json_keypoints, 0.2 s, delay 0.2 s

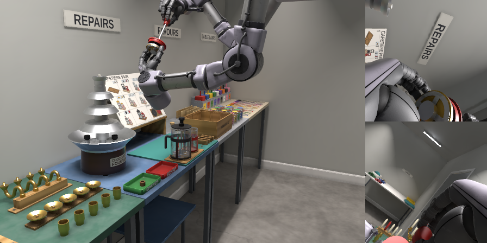R 465 -63 634, 2 63 -78, -1 78 63, 15, tips 14 31 124, 22 60 125, 5 61 125, -12 43 56, -28 40 51. L 475 24 516, -5 -59 81, -94 31 17, 58, tips 15 -10 125, 24 -84 126, 5 -83 125, -13 -77 121, -34 -77 109. Base. Camera -123 1003 513, 43 -88 -23, -90 -44 1
{"right": {"points": [463.2, -137.9, 727.9, 465.7, -76.2, 623.5, 465.3, -49.1, 645.3], "thumb": [14.3, 30.6, 124.2], "index": [21.6, 60.0, 125.3], "middle": [5.0, 60.9, 125.0], "ring": [-11.8, 42.6, 55.6], "little": [-27.7, 40.0, 50.9]}, "left": {"points": [481.0, 94.6, 419.2, 438.5, 36.0, 522.5, 511.6, 12.2, 509.7], "thumb": [15.0, -10.4, 124.6], "index": [23.8, -83.9, 125.7], "middle": [5.0, -82.7, 125.5], "ring": [-13.5, -77.0, 121.4], "little": [-34.3, -76.9, 109.1]}, "base": [0.0, 0.0, 0.000]}

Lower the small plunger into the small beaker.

{"right": {"points": [463.4, -138.3, 728.4, 465.7, -70.7, 628.8, 465.6, -55.1, 641.3], "thumb": [25.4, 72.1, 102.4], "index": [19.7, 36.9, 114.5], "middle": [5.0, 40.0, 113.3], "ring": [-11.6, 42.7, 55.5], "little": [-27.3, 39.4, 51.4]}, "left": {"points": [480.6, 95.4, 419.6, 441.4, 41.4, 526.7, 508.9, 8.1, 506.1], "thumb": [15.1, -9.7, 124.6], "index": [23.8, -84.9, 125.7], "middle": [5.0, -83.8, 125.5], "ring": [-13.6, -76.8, 121.4], "little": [-33.9, -76.8, 109.1]}, "base": [-0.1, 0.0, 0.000]}
